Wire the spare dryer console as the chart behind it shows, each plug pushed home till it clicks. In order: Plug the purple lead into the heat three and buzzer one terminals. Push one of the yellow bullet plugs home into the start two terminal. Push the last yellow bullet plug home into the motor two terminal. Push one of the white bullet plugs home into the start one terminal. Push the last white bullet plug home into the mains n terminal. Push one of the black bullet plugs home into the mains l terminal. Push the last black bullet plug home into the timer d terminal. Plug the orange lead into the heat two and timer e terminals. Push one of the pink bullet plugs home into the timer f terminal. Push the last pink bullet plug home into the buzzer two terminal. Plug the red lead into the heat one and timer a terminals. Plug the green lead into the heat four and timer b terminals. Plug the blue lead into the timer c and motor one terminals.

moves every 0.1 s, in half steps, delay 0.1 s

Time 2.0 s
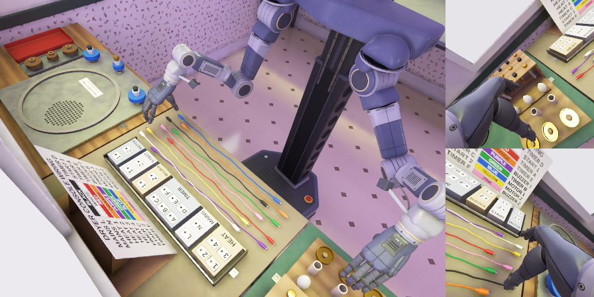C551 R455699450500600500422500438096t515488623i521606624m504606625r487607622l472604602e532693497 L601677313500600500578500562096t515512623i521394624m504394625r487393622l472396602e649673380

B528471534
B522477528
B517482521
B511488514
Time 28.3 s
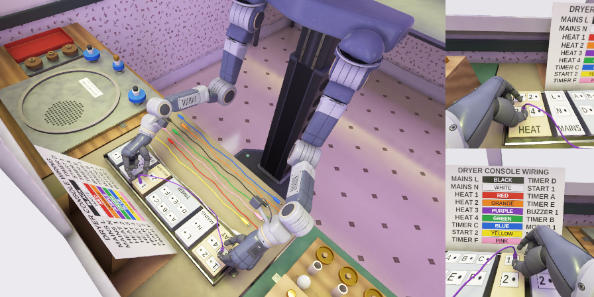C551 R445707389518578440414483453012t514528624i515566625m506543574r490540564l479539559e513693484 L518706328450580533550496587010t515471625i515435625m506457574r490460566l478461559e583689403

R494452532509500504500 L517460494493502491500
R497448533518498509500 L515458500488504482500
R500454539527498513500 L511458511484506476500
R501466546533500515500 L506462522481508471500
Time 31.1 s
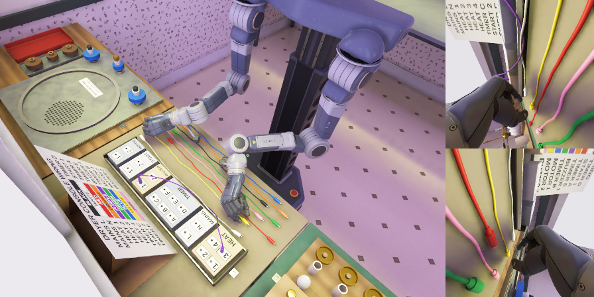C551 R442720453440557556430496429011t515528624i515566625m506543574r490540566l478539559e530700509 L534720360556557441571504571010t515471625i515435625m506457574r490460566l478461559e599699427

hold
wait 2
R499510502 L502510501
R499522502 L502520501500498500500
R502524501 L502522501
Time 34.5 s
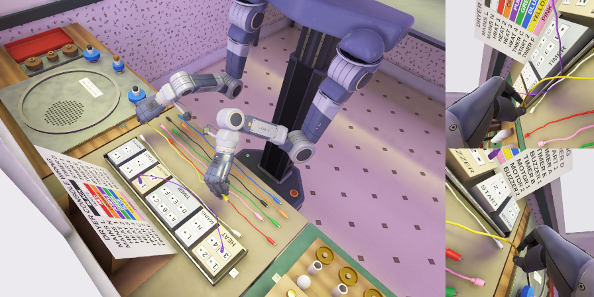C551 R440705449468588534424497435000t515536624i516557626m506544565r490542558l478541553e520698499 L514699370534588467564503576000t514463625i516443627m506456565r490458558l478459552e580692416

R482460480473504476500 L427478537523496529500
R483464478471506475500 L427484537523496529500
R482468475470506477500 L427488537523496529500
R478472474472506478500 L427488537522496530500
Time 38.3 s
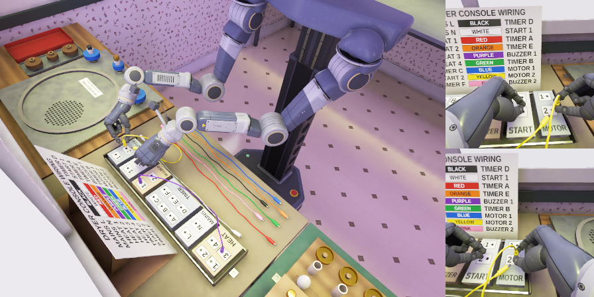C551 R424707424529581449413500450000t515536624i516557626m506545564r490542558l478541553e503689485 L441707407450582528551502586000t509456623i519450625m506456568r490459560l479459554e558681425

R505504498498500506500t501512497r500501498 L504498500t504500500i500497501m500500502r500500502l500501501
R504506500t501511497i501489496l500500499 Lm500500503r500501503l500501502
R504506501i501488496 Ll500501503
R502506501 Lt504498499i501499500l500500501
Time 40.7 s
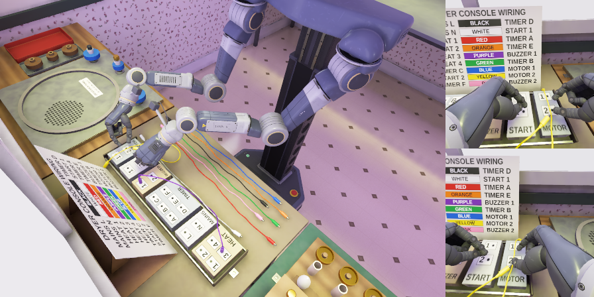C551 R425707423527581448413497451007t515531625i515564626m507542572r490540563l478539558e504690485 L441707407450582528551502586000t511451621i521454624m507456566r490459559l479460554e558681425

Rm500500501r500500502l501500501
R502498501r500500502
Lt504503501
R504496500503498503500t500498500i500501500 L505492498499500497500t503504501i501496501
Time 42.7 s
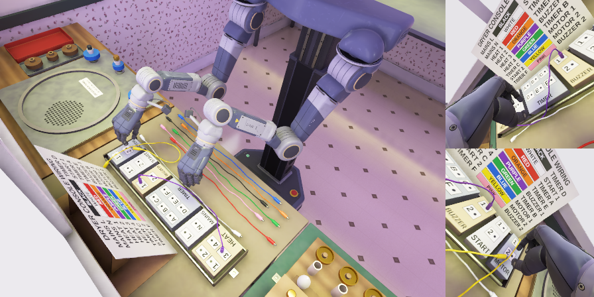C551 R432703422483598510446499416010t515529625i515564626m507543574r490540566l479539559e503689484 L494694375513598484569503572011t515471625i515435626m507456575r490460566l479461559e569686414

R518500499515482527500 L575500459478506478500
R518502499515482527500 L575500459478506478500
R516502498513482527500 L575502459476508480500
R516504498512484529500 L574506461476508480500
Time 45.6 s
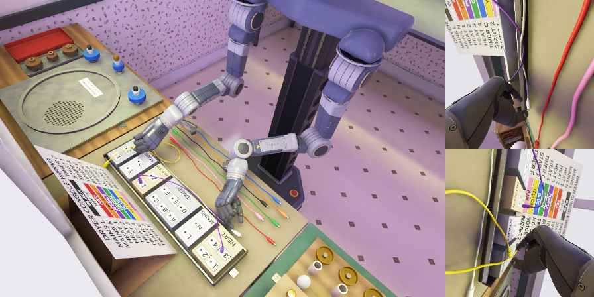C551 R438710421419557511487500401008t515530625i515564626m507543574r490540566l479539559e523699503 L528720355545557431582503557011t515471625i515435626m507456575r490460566l479461559e601699427

R501516503
R501514503t500505500i500495500
R501510503t500506500i500494500
R502506501t500506500i500494500
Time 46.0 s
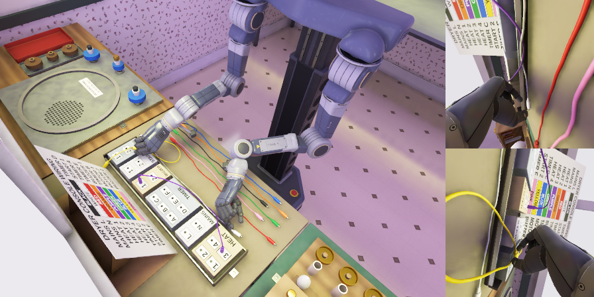C551 R438714421418557510487499401005t514532625i515561626m507543574r490540566l479539559e524699504 L528720355545557431582503557011t515471625i515435626m507456575r490460566l479461559e601699427

R500506500t502507500i501494500
R500506500t502508499i501493499
Rt503506499i501495499
Rt503512497i502490497m500500499r500500499l500500499
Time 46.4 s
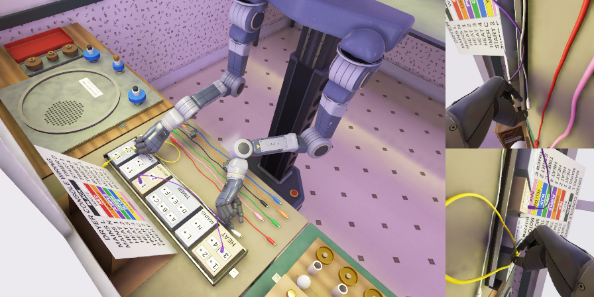C551 R438714421418557510487499401000t513535626i516557626m507543574r490540566l479539559e524699504 L528720355545557431582503557011t515471625i515435626m507456575r490460566l479461559e601699427

Rt503516495i502486495m500500497r500500497l500500497
R501502503t504517495i503484495
R501494503m500500497r500500497
R501484503m500500497r500500497l501501498
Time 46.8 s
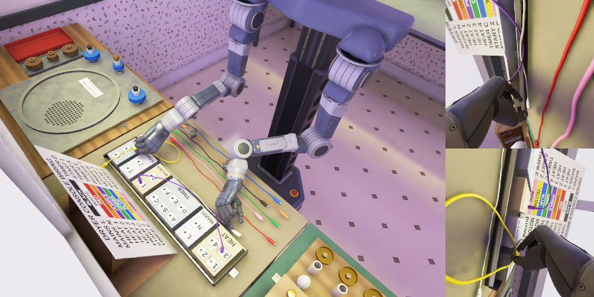C551 R438714421418557510487499401000t513536625i516557627m507543571r490540563l479539557e524699504 L528720355545557431582503557011t515471625i515435626m507456575r490460566l479461559e600699427

R501472503t503514496i502486495m500500497l501501498
R502468501t502511497i500490497m500500497r500500497l501501498
R502480501t502509497i500491497m500500497l500500498 L502498501
Rm500501498r500501498l500501498
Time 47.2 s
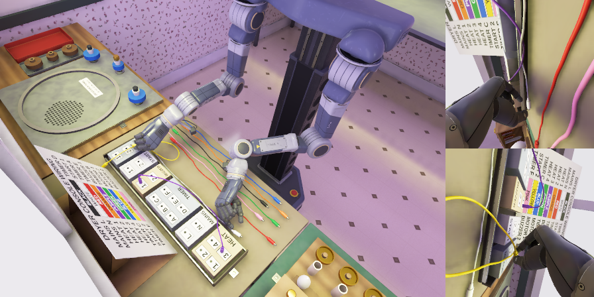C551 R438709421418557510487499401000t513536625i516557627m507543568r490540560l479540554e523699503 L528720355545557431582503557011t515471625i515435626m507456575r490460566l479461559e601699427

Rl500500499
R500498500
hold
hold
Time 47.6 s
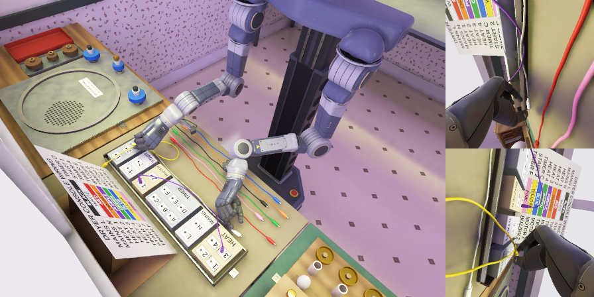C551 R438708421419557510487500401000t513536625i516556627m507544566r491541559l479540553e523699503 L528720355545557431582503557011t515471625i515435626m507456575r490460566l479461559e600699427

hold
R502496501500504494500t503512497i502490497r499501500
R501494498498508484500t502512497i502489496
R500492496496514477500m500500499r499501499l500501499
R499492493493518474500r500501499
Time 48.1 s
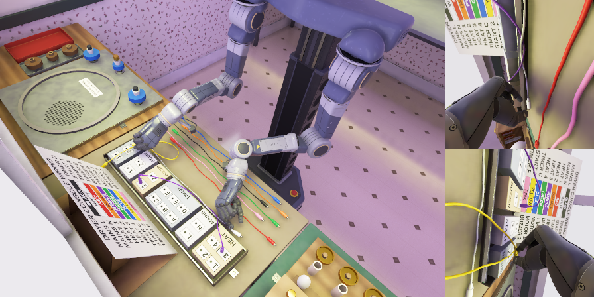C551 R438708421424564513483500401000t513536625i516556626m507544566r490542559l479540553e521698501 L528720355545557431582503557011t515471625i515435626m507456575r490460566l479461559e600699427

R499490491490518470500
R499488491490518470500
R499490493490518470500
R499490493489518470500
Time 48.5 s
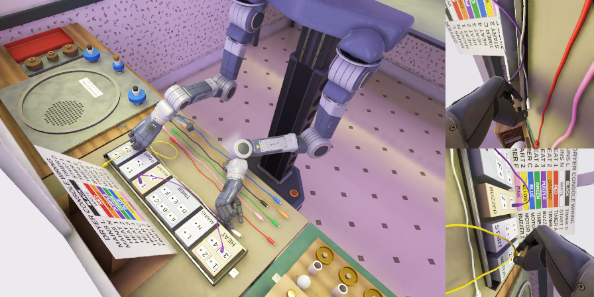C551 R438707419442580518469499405000t512536625i516556626m507544565r490542558l478541552e514696494 L528720355545557431582503557011t515471625i515435626m507456575r490460566l479461559e600699427

R499490493488518471500
R499490493487518473500
R498490495485518473500
R498490495485518473500
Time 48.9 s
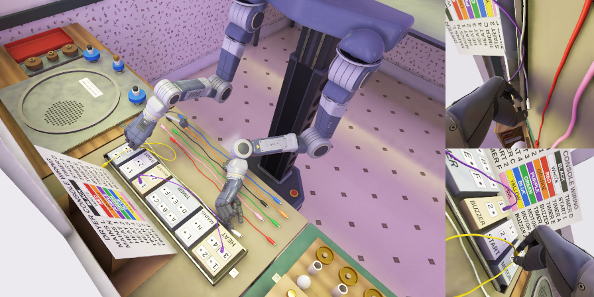C551 R438705417464592516455498411000t512536625i516556626m507544565r490542558l478541552e509693488 L528720355545557431582503557011t515471625i515435626m507456575r490460566l479461559e601699427

R498492495484518474500
R498492495482518475500
R498492495480516475500
R498494495480516475500
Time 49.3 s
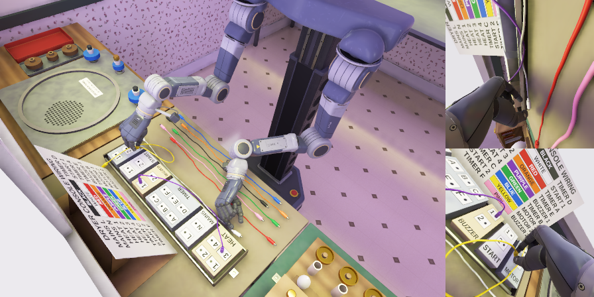C551 R438704415485599507443497418000t512536625i516556626m507544565r490542558l478541552e506690484 L528720355545557431582503557011t515471625i515435626m507456575r490460566l479461559e601699427

R498494495482518475500
R498494495479518477500
R500496496478518478500
R500498496478518480500
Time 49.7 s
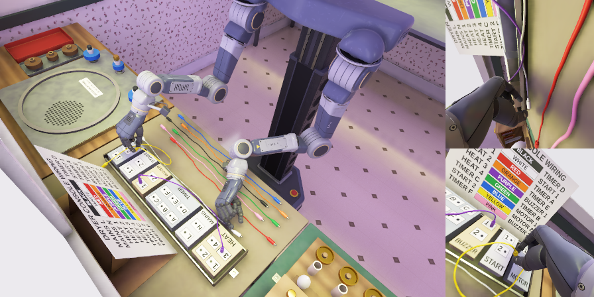C551 R438703413504600492432497427000t512536625i516556626m507544565r490542558l478541552e504689482 L528720355545557431582503557011t515471625i515435626m507456575r490460566l479461559e601699427

R501498496476518480500
R501500496476516480500
R500502496475516481500
R501504496474518483500
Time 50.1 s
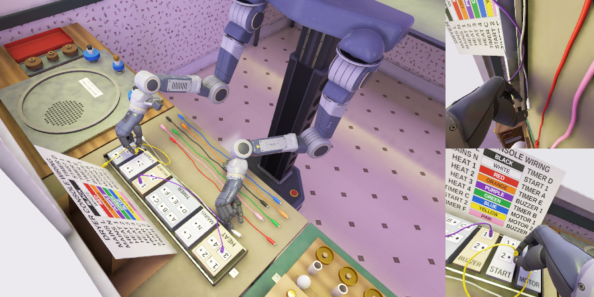C551 R438703411517595472422496437000t512536625i516556626m507544565r490542558l478541552e506690482 L528720355545557431582503557011t515471625i515435626m507456575r490460566l479461559e601699427

R501506498474518483500
R500508500476516486500
R502510501480512490500
R502508501488508493500
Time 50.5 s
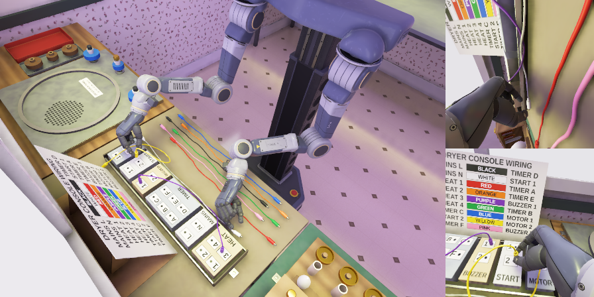C551 R438705410523585453414495449000t512536625i516556626m507544565r490542558l478541552e510692485 L528720355545557431582503557011t515471625i515435626m507456575r490460566l479461559e601699427

R502508501
R503508499498500499500
R503506499
R502504501
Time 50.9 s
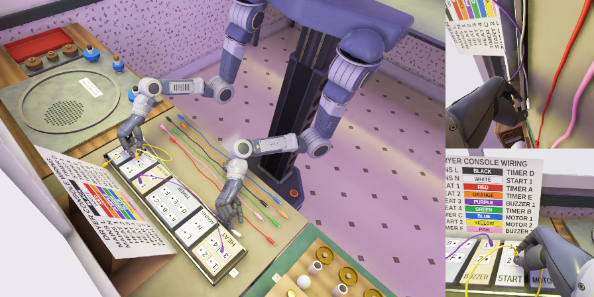C551 R439707409524582449413495451000t512536625i516556626m507544565r490542558l478541552e511693486 L528720355545557431582503557011t515471625i515435626m507456575r490460566l479461559e601699427

hold
hold
R502500501
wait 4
R499500502502500490500t503514496i502488496m500500499r500500499
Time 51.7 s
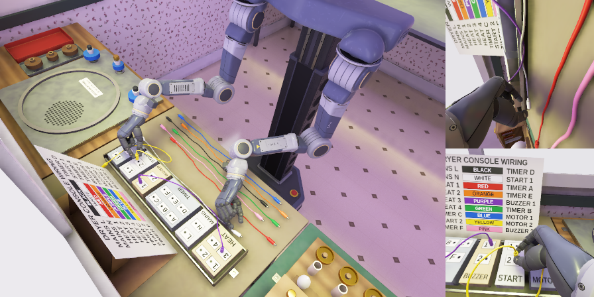C551 R439707409524582449413495451000t512536625i516556626m507544565r490542558l478541552e512693487 L528720355545557431582503557011t515471625i515435626m507456575r490460566l479461559e601699427

R500504500506500481500m500501498l500500499
R500504500503500486500i502487496r500501498
R499506502
R501504503m500500499
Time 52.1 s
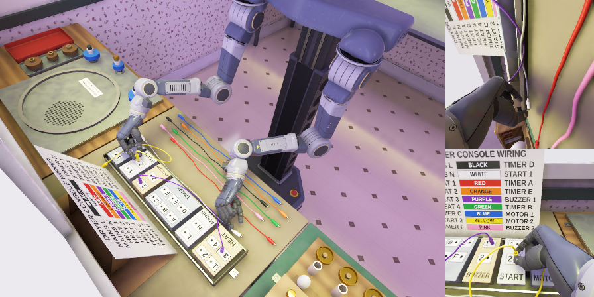C551 R439708409532581451413504451000t512536625i517556626m507545564r490542557l478541552e509692484 L528720355545557431582503557011t515471625i515435626m507456575r490460566l479461559e601699427

R502504501
R502504501
R502506501t503511496i501490496
R502508501t503513495i502488495
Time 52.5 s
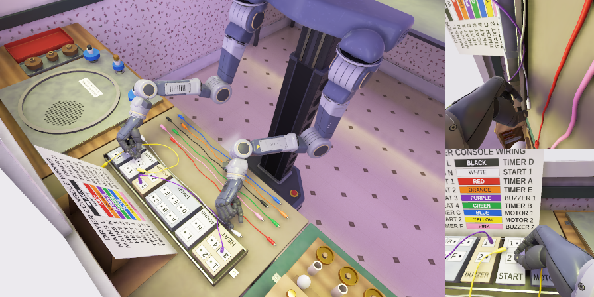C551 R438710409532581451413504451000t513541624i517551625m507545563r490543556l478541551e509692485 L528720355545557431582503557011t515471625i515435626m507456575r490460566l479461559e601699427

R504508501t503515494i502486494
R504506501t504517494i503484493
R502504501t504518493i503482492
R502504501t504516494i503485493m500500499r499501499l500501499
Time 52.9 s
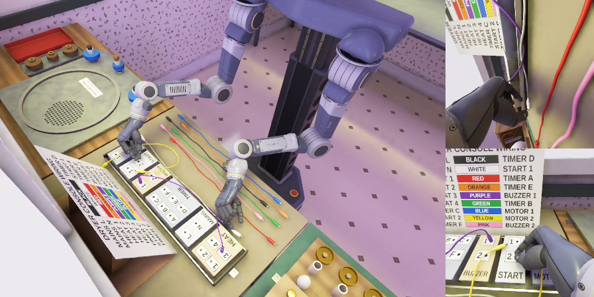C551 R439711409532581451413504451000t513542624i517551625m507545563r490543556l478541551e510692485 L528720355545557431582503557011t515471625i515435626m507456575r490460566l479461559e601699427

Rt503510496i502490496m500501498r500501498
R502496501t503504497i501496497m500500501r500499501l500500501
R502490501t503494499i500506500m500499506r500499503l501499503
R502490501t502487500i499513501m500498511r500499508l501497508
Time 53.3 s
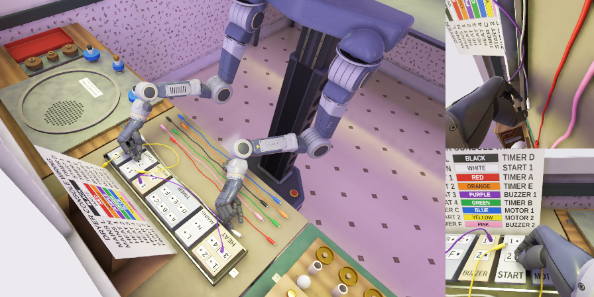C551 R439712409532581451413504451000t513542623i518551625m507546562r490544555l478542551e510692485 L528720355545557431582503557011t515471625i515435626m507456575r490460566l479461559e601699427

R500492500t501487501i498513501m500500508r500498506l501498504
R500490500t500491501m499500506r500499504
R502488501m499500503r500500502l500500502
R503484499i499501500r500500502l500500502
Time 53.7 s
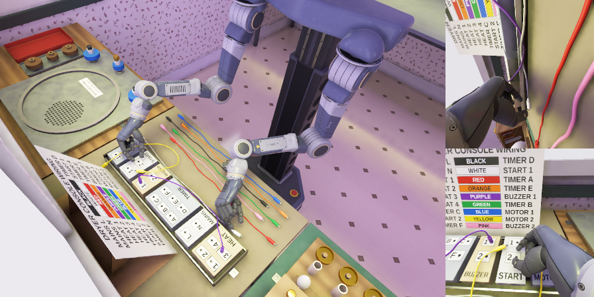C551 R439710409532581451413504451009t515530624i516564626m507544572r490541562l479540556e509692485 L528720355545557431582503557011t515471625i515435626m507456575r490460566l479461559e601699427

R503480499t500501500
R503484499r500500502l500500502
R503490499r500499501
Rr500499501l501500501
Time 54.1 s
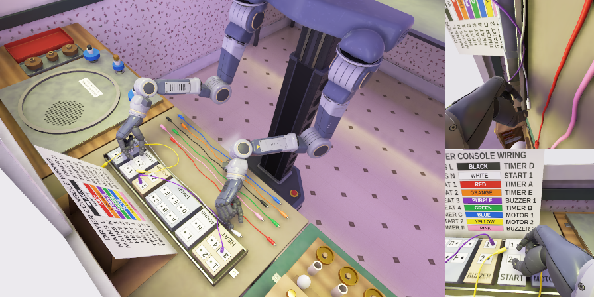C551 R439707409532581451413504451010t515529624i516565626m506544574r490541564l478539558e509692484 L528720355545557431582503557011t515471625i515435626m507456575r490460566l479461559e601699427

Rr500499501
hold
hold
R502496501505496504500t500499500i499501500
R503492499512490507500
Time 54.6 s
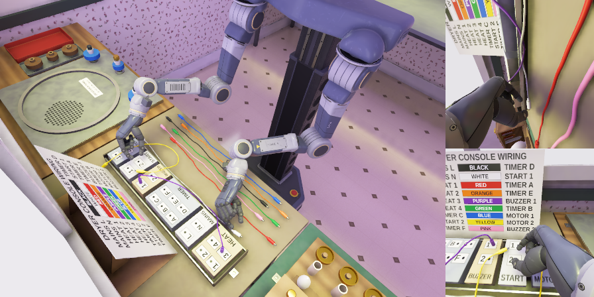C551 R439706409532581451413504450009t515530624i516565626m506544574r490540566l479539559e508691484 L528720355545557431582503557011t515471625i515435626m507456575r490460566l479461559e601699427

R504488495519486512500
R505488493523482518500i500501500
R506488490525478519500
R507486488524478520500
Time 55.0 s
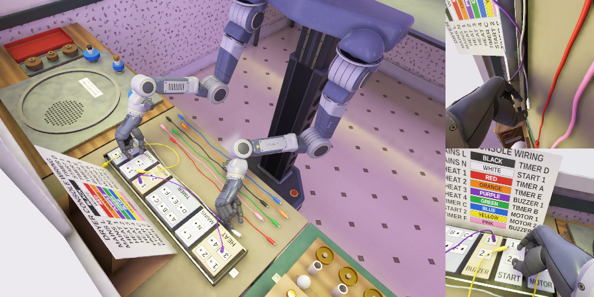C551 R439705408528591468420504441010t515529624i515565626m506544574r490540566l479539559e505689481 L528720355545557431582503557011t515471625i515435626m507456575r490460566l479461559e601699427

R509488488523480522500
R509490488522480522500
R510492487522478522500
R512494487521478523500
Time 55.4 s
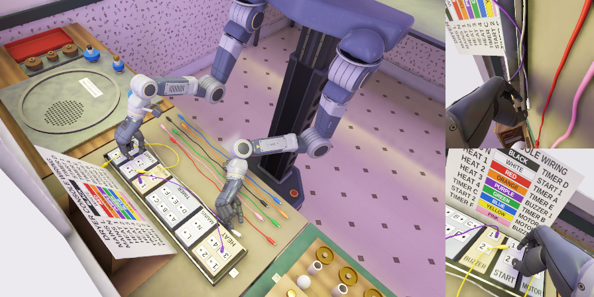C551 R440703406516598488430503429011t515529624i515566626m506544574r490540566l479539559e502686478 L528720355545557431582503557011t515471625i515435626m507456575r490460566l479461559e601699427

R512494487518480525500
R512494487518480525500
R512496487518480525500
R512498487517480526500
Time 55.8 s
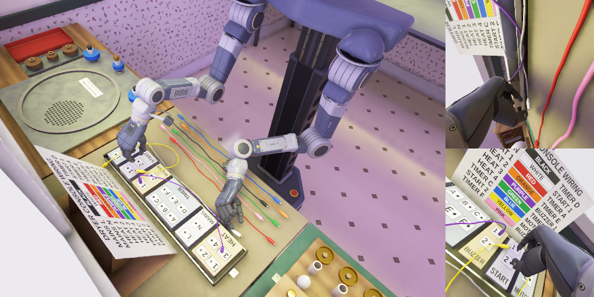C551 R442702403497600505442503419011t515529624i515566626m506544574r490540566l479539559e501685476 L528720355545557431582503557011t515471625i515435626m507456575r490460566l479461559e601699427

R512498487515480527500
R513500488513478527500
R513500490513478527500
R513502490512480529500
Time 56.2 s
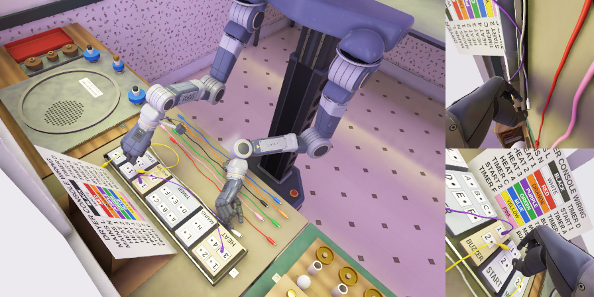C551 R443702401475596514455502411011t515529624i515566626m506544574r490540566l479539559e502685476 L528720355545557431582503557011t515471625i515435626m507456575r490460566l479461559e601699427

R511502489511480530500
R511502489510480530500
R512504492508480529500
R512506492508480529500
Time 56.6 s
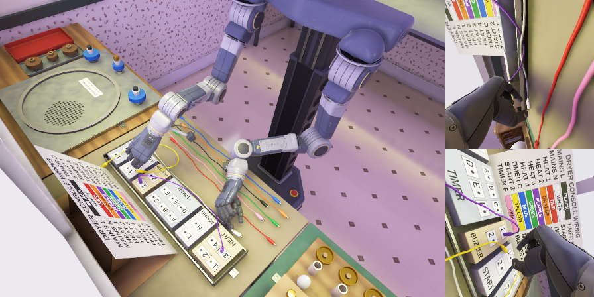C551 R444702398452586516469501405011t515529624i515566626m506544574r490540566l479539559e504688479 L528720355545557431582503557011t515471625i515435626m507456575r490460566l479461559e601699427

R511508494507480531500
R511508494505480530500
R508510497503480529500
R507510499503480529500
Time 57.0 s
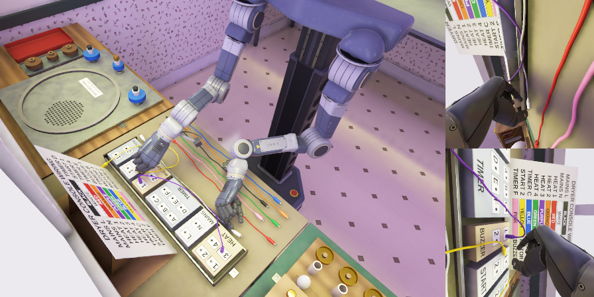C551 R446704396431572511484501401011t515529624i515566626m506544574r490540566l479539559e507691484 L528720355545557431582503557011t515471625i515435626m507456575r490460566l479461559e601699427

R506510502502484527500
R504508501500488522500
R502506501500492511500
hold
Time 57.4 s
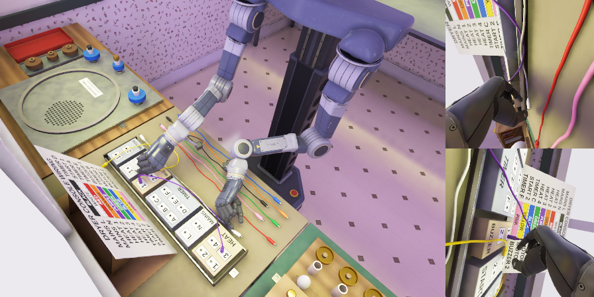C551 R446705396419558504496500400011t515529624i515566626m506544574r490540566l479539559e511694490 L528720355545557431582503557011t515471625i515435626m507456575r490460566l479461559e601699427

R501500503499500502500
hold
hold
hold
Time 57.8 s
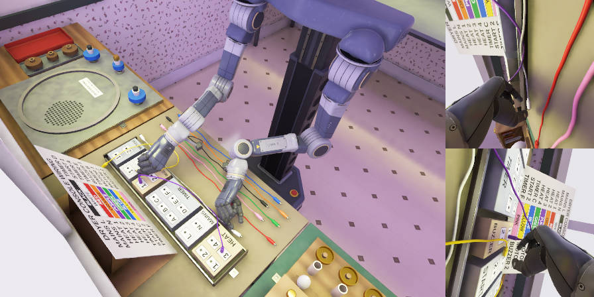C551 R446706396418557503496500400011t515529624i515566626m506544574r490540566l479539559e512695491 L528720355545557431582503557011t515471625i515435626m507456575r490460566l479461559e601699427

hold
R500510500i500499500
R500522500t501505500i501495499m500500499r500500499l500500499
R502524501t501500500i500499500m501500500r499500500l500499500
R501520503t501504499i500496499m500500499r500500499l500500499
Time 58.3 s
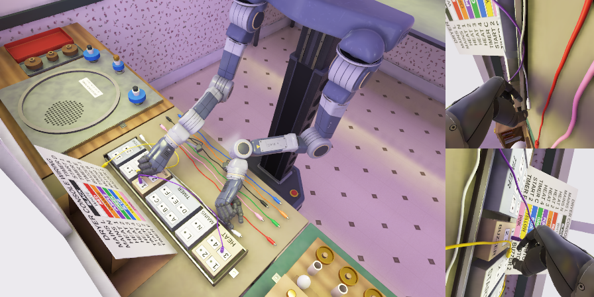C551 R446709395418557503496500400007t515531624i516563625m506544574r490540566l479539559e512695491 L528720355545557431582503557011t515471625i515435626m507456575r490460566l479461559e601699427

R501518503t500499500i499501500m500500501r500500501l500500501
R501514503t500504499i500496499m500500499r500500499l500500499
R502510501t500501501i500499501m500500501r500500501l500500501
R502506501
